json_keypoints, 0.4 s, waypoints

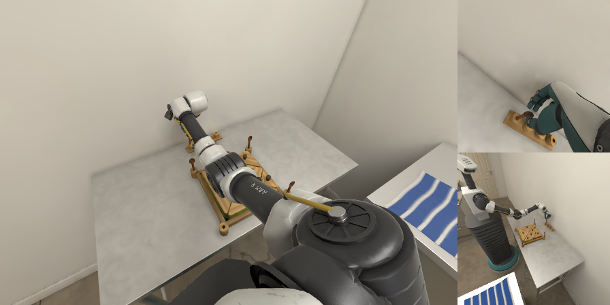R 683 -336 980, 0 0 -100, 100 -8 0, 15, tips 15 32 124, 24 61 126, 6 62 126, -10 40 66, -21 39 60. Base. Head -40 46. Camera 57 -56 1530, 53 -44 -72, -64 -77 0
{"arm": {"points": [683.2, -336.5, 1100.2, 665.8, -334.9, 980.2, 700.4, -337.8, 980.2], "thumb": [14.9, 31.6, 124.3], "index": [23.7, 60.9, 126.0], "middle": [6.3, 61.8, 125.5], "ring": [-9.8, 40.0, 65.8], "little": [-21.0, 38.9, 59.5]}, "base": [0.0, 0.0, 0.000], "head": [-0.698, 0.803]}

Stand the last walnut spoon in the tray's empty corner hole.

{"arm": {"points": [681.9, -335.4, 1089.8, 672.5, -335.0, 969.7, 692.5, -336.7, 969.8], "thumb": [15.0, 38.2, 124.2], "index": [23.7, 50.8, 125.4], "middle": [6.3, 53.3, 125.5], "ring": [-9.9, 39.9, 65.8], "little": [-20.7, 38.8, 59.5]}, "base": [-0.1, 0.0, 0.000]}
